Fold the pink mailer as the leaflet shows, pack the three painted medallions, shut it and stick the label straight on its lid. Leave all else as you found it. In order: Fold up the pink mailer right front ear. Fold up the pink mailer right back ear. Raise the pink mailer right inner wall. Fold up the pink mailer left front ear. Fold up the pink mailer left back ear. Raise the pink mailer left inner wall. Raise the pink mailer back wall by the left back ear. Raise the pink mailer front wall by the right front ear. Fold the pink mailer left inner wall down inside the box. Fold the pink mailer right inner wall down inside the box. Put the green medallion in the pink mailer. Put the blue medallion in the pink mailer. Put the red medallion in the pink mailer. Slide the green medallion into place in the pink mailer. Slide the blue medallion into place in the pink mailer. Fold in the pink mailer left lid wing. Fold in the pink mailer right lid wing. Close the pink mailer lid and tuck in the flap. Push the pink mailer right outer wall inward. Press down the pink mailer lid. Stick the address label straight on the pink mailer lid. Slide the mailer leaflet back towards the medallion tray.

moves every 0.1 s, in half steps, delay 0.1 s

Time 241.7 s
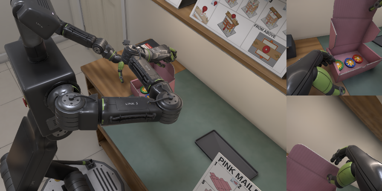C546 R527711504544587523577450540034t515522624i524571625m506572625r490540566l479539559e520688413 L482755523525573437408499462077t515499624i522408626m504407626r488406622l472405607e378699567

Ri500495500m500496500 Li494496499
Rt500503500i500495500m500496500 Li494495499
Rt500503500i500495500m500496500
Rt500503500i500495500m500496500
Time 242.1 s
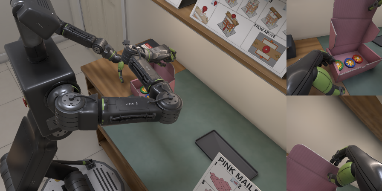C546 R527711504544587523577450540023t515527624i524564625m506566625r490540566l479539559e520688413 L482755523525573437407499462077t515499624i521408626m504407626r488406622l472405607e378699567

Rt500503500i500495500m500496500 Li494495498m500499499
Rt500503500i500495500m500496500
Rt500504500i500495500m500496500 Li494495498
Rt500504500i500495500m500496500 Li494495499
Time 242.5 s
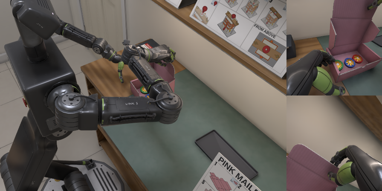C546 R527711504544587523577450540014t515530624i524558626m506561625r490540566l479539559e520688413 L482755523525573437407499462077t515499624i521407625m504407625r488406622l472405607e378699567

Rt500504500i500494500m500496500
Rt500504500i499494499m500496500 Li494495499
Rt500504500i499496499m500495500
Rt500502500i500499500m500495500 Lm500500501
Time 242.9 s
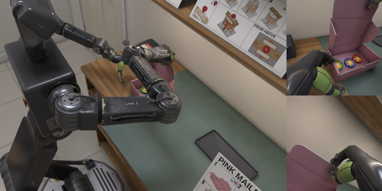C546 R527711504544587523577450540004t515535624i524552626m506556625r490540566l479539559e520688413 L482755523525573437407499462077t515499624i521407625m504406625r488406622l472405607e378699567

Rt500499500m500495500
Rt501508497i499495498m500498498r500501499l500500499
Rt502518494i497490496m500495496r500500497l500500498
R503500499t503526489i496487494m499492494l501500497
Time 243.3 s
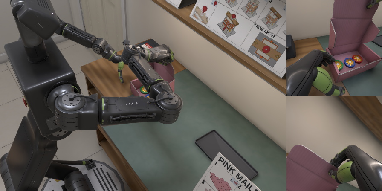C546 R527711504544587523577450540001t515536624i524552625m506552625r490540565l479539559e520688413 L482755523525573437407499462077t515499624i521407625m504407625r488406622l472405607e378699567

R499500497503502493500t503524490r500500497l501501497
R492502492510502482500i497487494m499491495r500500497 Li494494500
R485504489514500473500r500500497l501501498
R481506488515500470500i496487494r500500497l500500498
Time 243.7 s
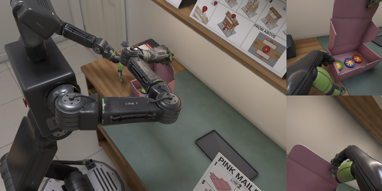C546 R526711503552581526572442537000t515538623i525551625m506552624r490540561l479540556e520690413 L482755523525573437407499462077t515499624i521407626m504407626r488406622l472405607e378699567

R481510488515500470500
R481514488515500471500r500501497l500500498e496518505 Li494494498
R483516488514500473500e495518507
R483522488513500475500e492522508
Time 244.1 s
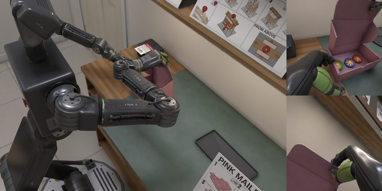C546 R521712501568565535557424530000t515539623i523553626m506553624r491541558l479540553e519694414 L482755523525573437407499462078t515499624i521407626m504406626r488406622l472405607e378699567

R485526489511500481500t503521491i497484493r499501499l500501499e491526507 Li494494498
R489532491507500483500e491532500
R493538491506500487500e487538499 Lm501501500
R497540492504502491500t503518493i500483493m499488494r500501499l500501499e486540496
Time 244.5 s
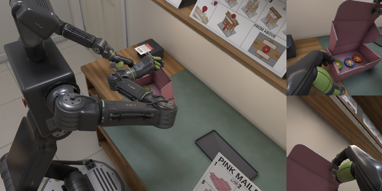C546 R517715499577550540545414523000t514541622i519553626m506554625r490541557l479541552e516700415 L482755522525573437407499462079t515499624i521406625m504406625r488406622l472405607e378699567

R501534494501502494500e488532497 Li495496498
R505524498
Lm501502500
Rt500520492i493487494m500490495r500501499 Li494496500
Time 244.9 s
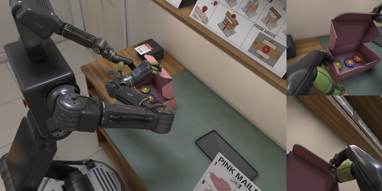C546 R516719498579546541541411521000t516539623i527551625m505552624r490542556l478542551e515704415 L482755523525573437407499462078t515499624i521406624m504406625r488406622l472405607e379699567

hold
R504512502t500517493i495489495m500493496
R501522498498500504500t501506498i500495498m500497498e494520493
R497534497497500507500t501498501i503500500m499500500r500499501e487538485 Li495496499
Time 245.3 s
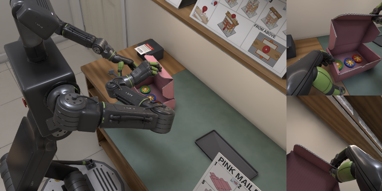C546 R516719498579546541541411521000t515540623i524552626m506553625r490543556l478542551e515706414 L482755523525573437407499462078t515499624i521406625m504407625r488406622l472405607e378699567

R493542495493500512500t501496500i501502500m499502500e482544481
R490542493489500515500t500495500i503506501m499504500e484534487
R492538494487500520500t500485500i501517499m500516500r500499502l500499501e491520490
R495534496487500525500t499473499i499525498m500522499r500499506l501498505e497510492 Lm501500500
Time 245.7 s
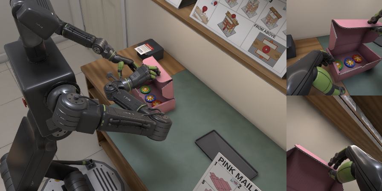C546 R513727496575554539548416525011t516533624i527558627m505559625r490542557l478542551e512713412 L482755523525573437407499462077t515499624i521407625m504407625r488406622l472405607e378699567

R503526499486500527500t499479499i496525496m501521498r500500505l500499504e501502494
R506524501485500529500t499491500i497519496m502518498r500499503l500499503e502500494
R507520503485498529500t499501501i496509498r500500502l501498503
R509518504484498526500t500503501i499497502r500500502
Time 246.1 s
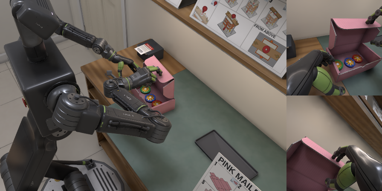C546 R512732496564570533562428531062t515511624i524587623m506589623r490541562l478540556e512713411 L482755523525573437407499462077t515499624i521406625m504407625r488406622l472405607e378699568

R511516505486500522500t500502500i500492503m501496501r500500502l501499502 Li495497499
R511516505490500518500i501490503m501493502r500500502l500500501 Lm500499500
R507512503494500513500i501490501m500492502r500500502
R506506501i500491500m499493501l500501501 Li494497499
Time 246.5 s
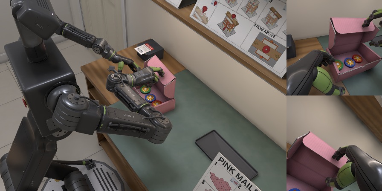C546 R513734496554580528571439536056t515514624i524584626m507586624r490541564l479538558e512713410 L482755523525573437407499462077t515499624i521406625m504407625r488406622l472405607e378699567

R502484496491500516500i500493500m499495501
R498460495484500528500i500495500m499497500l500501501e513470510
R501448498481500533500m500498500l500500501e517460516
R506450501481500533500i500499500m500499500
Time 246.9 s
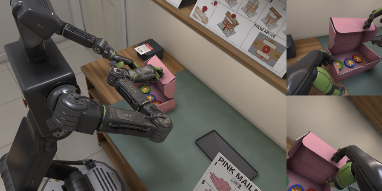C546 R512729496542588521578453540048t515514624i524575626m506580625r490541565l479539559e514707412 L482755523525573437407499462077t515499624i521406625m504407625r488406622l472405607e378699567

R510454502483500534500i500501500
R513454506483498534500i500503500
R518450514483498534500i500503500 Li494497500
R521450522483500534500i500503500e508448536 Lm500498501
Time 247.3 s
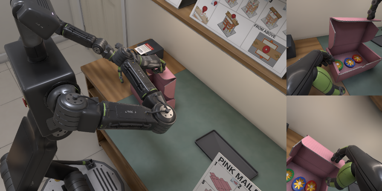C546 R513719496518598509587479545048t515514624i524576625m506579625r490541566l479539560e516701417 L482755523525573437407499462077t515499624i521407625m504407625r488406622l472405607e378699567

R531460529482500531500i500502500e510436533
R543472532482500531500e507438529
R558488532484500532500i500501500e500456530 Lm501499500
R564504532486500531500e495466531
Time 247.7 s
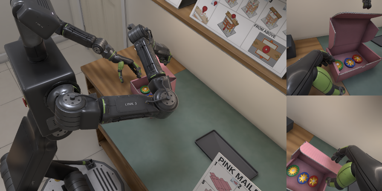C546 R519711503494600496589507546050t515514624i524579625m506579625r490541566l479539560e517689424 L482755523525573437407499462077t515499624i521407626m504406626r488406622l472405607e378699567

R545506522491500520500e496472524
R521502507
Li495495499
hold
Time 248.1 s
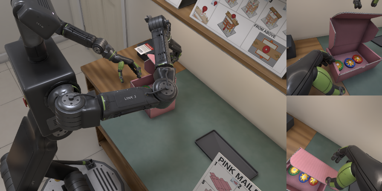C546 R526712506482598490587521545050t515514624i524579625m506579625r490541566l479539560e517685427 L482755523525573437407499462077t515499624i521408626m504406626r488406622l472405607e378699567

Li494495498
R501502498 Lm501500499
R503510499 Li494495498
R504524500
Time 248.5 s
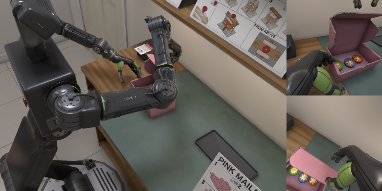C546 R526712506482598490587520545050t515514624i524579625m506579625r490541566l479539560e517686427 L482755523525573437407499462078t515499624i521407625m504406625r488406622l472405607e378699567

R503536499 Li494495499
R497540497
R493538495499500502500 Lm501500501
R491538492498500506500 Li494495500
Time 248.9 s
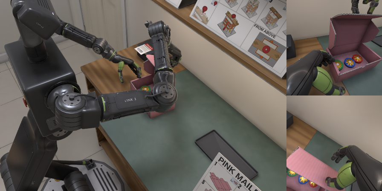C546 R526720506482598490587521545050t515514624i524579625m506579625r490541566l479539560e516690426 L482755523525573437407499462078t515499624i521407625m504406625r488406622l472405607e378699567

R489538491496500509500 Lm501501501
R485536489496500509500t500501500
R481534488498500506500 Li494494499
R476532485
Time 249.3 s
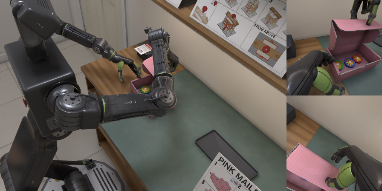C546 R522727504476596488586527544051t515513624i524579625m506579625r490541566l479539560e515695425 L482755523525573437407499462078t515499624i521407626m504406625r488406622l472405607e378699567

R471532481t500502500
R469532480502500496500 Li494494498
R470532483504500491500t501502500
R472532484506500485500m500501500r500500501 Li494494498m500502500
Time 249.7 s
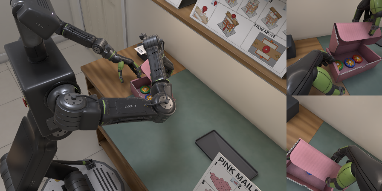C546 R516734501478597489586525545051t515513624i524579625m506579625r490541565l479539560e515700421 L482755523525573437407499462078t515499624i521407626m504406625r488406622l472405607e378699567

R472530484511502481500t501503500e500520474
R474528484514502473500t501504500r499499502
R479526484515500470500i499498500m500498500
R480528487515500470500t501509500i499496500m500496500r500500499l500500498
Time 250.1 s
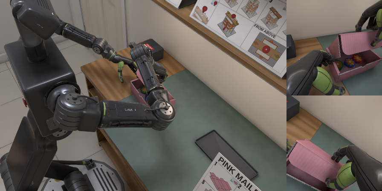C546 R511739498496600497589505545054t515512624i524580625m506581625r490540566l479539560e515704416 L482755523525573437407499462078t515499624i521407625m504407625r488406622l472405607e378699567

R481530488515500470500r500500497l501500497 Lm501501500
R481532488517500470500t500509499
R481536488517500470500r500500497l501500497
R480542487515500470500t500506499r500500497
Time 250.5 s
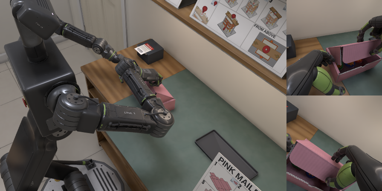C546 R508744496519598510587478545050t515514625i524579626m506580625r490540563l479539557e513710413 L482755523525573437407499462078t515499624i521406625m504407625r488406622l472405607e378699567

R483536488512500477500t500503500i500498500m500497500l500501498e488522497
R492520494t500501500m500498500r500501498
R499508497501500498500i500499500
Rt500501500r500501500l500500501
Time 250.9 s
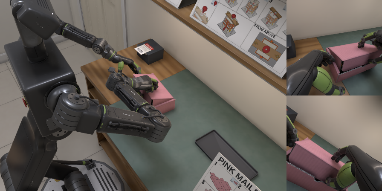C546 R505749495533593517583463543052t515513624i524580626m506581626r490540560l479540555e511713412 L482755523525573437407499462078t515499624i521406625m504407625r488406622l472405607e378699567

Rt500503500i500498500m500497499r500501501
Rt500505500i500497500m500496499
Rt500508500i500496500m500495499r500501499l500501499
R503500499499500502500t500507499 Li494495499
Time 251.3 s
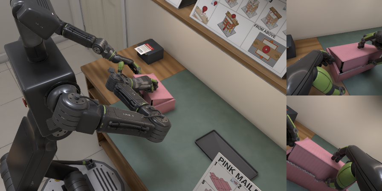C546 R505750495533593517583463543053t515513625i524580626m506581625r490541561l478540556e511713412 L482755523525573437407499462078t515499624i521406625m504407625r488406622l472405607e378699567

R498500499496500509500t500502500i500499500m500498500l500500499
R491500500489498519500t500498500i500501500m500501500r500499501l500499501
R486502498489498521500t500496500i500503500m500503500
R483506495492500518500t500493500i500505500m500504500
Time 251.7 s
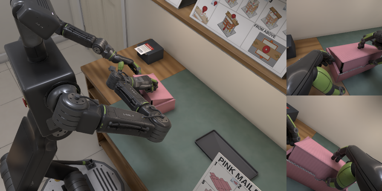C546 R503750495525596512585472544055t515513625i524582626m506584626r490541560l478540555e511713413 L482755523525573437407499462077t515499624i521407625m504407625r488406622l472405607e378699567

R483512493494500513500t500492500i500508500m500506500r500500502l501500502
R486514492i499507500
R490516493498500504500i499504499m500501499r500500502
R492518494r500500502l500500502 Lm501500499
